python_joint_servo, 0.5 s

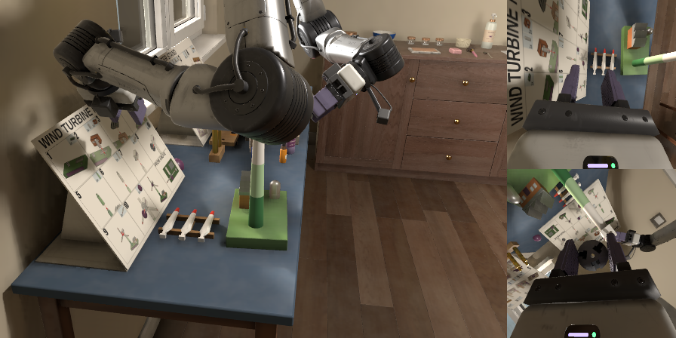R joints -22 15 -112 102 -80 -88 118, -109 65 281, 73 37 -58, -5 87 49, 47. L joints -21 36 -11 129 65 -80 114, 240 192 294, -6 -64 -77, -100 9 0, 38. Torso joints 734. Base. Camera -99 995 581, 11 -90 -43, -99 -13 3
right.servo_j([-0.381, 0.256, -1.950, 1.784, -1.398, -1.538, 2.061])
right.gripper.move(0.047)
left.servo_j([-0.368, 0.630, -0.189, 2.251, 1.132, -1.402, 1.981])
left.gripper.move(0.038)
torso.move(0.734)
base.move(0.000, 0.000, 0.000)

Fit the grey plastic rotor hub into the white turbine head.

right.servo_j([-0.364, 0.260, -1.932, 1.810, -1.382, -1.524, 2.042])
right.gripper.move(0.037)
